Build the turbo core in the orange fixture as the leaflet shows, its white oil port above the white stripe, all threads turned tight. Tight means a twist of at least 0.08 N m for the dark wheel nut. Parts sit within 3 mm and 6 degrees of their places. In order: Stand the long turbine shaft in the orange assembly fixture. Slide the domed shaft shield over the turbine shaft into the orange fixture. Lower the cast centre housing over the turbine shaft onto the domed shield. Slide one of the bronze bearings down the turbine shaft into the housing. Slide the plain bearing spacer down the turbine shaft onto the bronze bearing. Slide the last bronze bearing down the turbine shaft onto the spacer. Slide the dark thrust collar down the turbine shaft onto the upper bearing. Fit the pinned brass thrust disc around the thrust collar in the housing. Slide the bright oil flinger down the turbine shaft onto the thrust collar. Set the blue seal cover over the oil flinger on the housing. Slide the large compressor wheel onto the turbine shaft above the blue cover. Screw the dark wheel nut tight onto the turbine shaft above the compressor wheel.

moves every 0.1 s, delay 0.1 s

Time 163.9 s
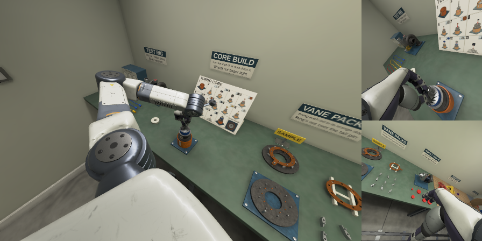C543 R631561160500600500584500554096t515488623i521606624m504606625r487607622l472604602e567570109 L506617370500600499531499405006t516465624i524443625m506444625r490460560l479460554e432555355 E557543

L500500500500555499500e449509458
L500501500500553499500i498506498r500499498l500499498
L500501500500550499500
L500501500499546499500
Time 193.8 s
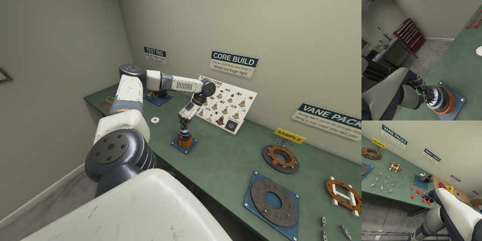C543 R631561160500600500584500554096t515488623i521606624m504606625r487607622l472604602e567569109 L506618370500600499585501553007t515465625i524444626m506443625r489457556l478458551e454551364 E557543

L500500500t500497499i500501500m500502499
Lt500501500i500499500m500499500
Lt500503500i500497500m500497500
Lt500505500i500495500m500495500
Lt500507500i500491500m500492500r500502504l500501503
Lt500505500i500493500m500494500r500501503
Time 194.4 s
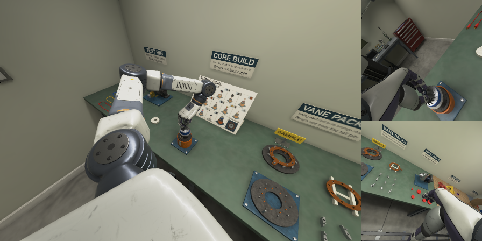C543 R631561160500600500584500554096t515488623i521606624m504606625r487607622l472604602e567569109 L506618370500600499584501554013t515468625i524441625m506440625r489457556l478458551e454551364 E557543

Lt500502500i500496500m500497500r500502507l501502506
Lr500500504
L500500500500491500500r500500504l500500503e498497499
L500500500500479500500r500500502l500500502
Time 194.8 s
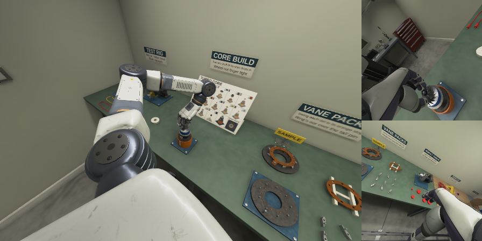C543 R631561160500600500584500554096t515488623i521606624m504606625r487607622l472604602e567569109 L506618370500600499584501554023t515472625i524434625m506434625r490459562l478461556e454551364 E557543

L500500500500464500500r500500502
L499500500500453500500l501501502
L499500500500448500500r500500501l501500501
L499500500500447500500r500501501l501500501
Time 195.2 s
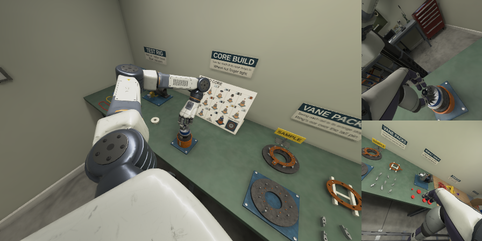C543 R631561160500600500584500554096t515488623i521606624m504606625r487607622l472604602e567569109 L506618370500600500552500586023t515472625i524434625m506434625r490458564l478461559e450552362 E557543

L500500500500447500500
L500500500500448500500r500501501
L500500500500455500500
L500500500500465500500
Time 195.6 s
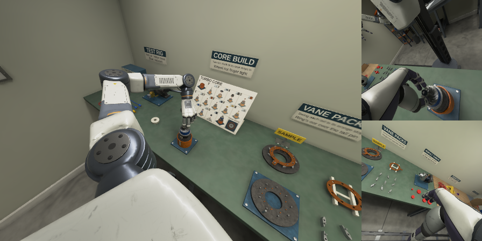C543 R631561160500600500584500554096t515488623i521606624m504606625r487607622l472604602e567569109 L506618370500600499478500598023t515472625i524434625m506434625r490459565l479461559e436554357 E557543

L500500500500479499500
L500500500
hold
L501500500500500500500
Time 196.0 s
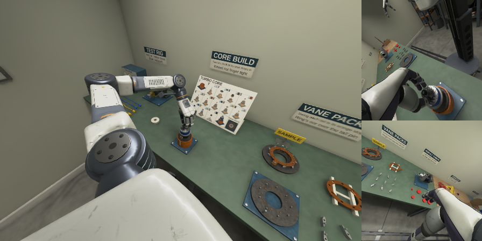C543 R632561160500600500584500554096t515488623i521606624m504606625r487607622l472604602e567569109 L506618370500600499447501584023t515472625i524434625m506434625r490460566l479461559e428555353 E557543

hold
hold
Lt500494500i500505500m500505500
hold
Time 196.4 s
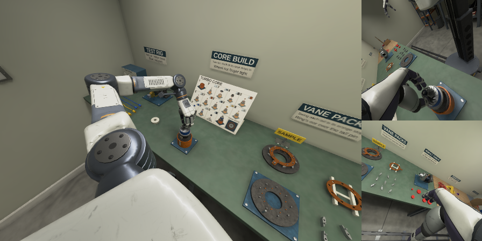C543 R631561160500600500584500554096t515488623i521606624m504606625r487607622l472604602e567569109 L506618370500600499446501584023t515472625i524434625m506434625r490460566l479461559e428555353 E557543

Lt500494500i500506500m500505500
Lt500494500i500506500m500505500
Lt500500499i500506500m500505500
Li499506500m500505500
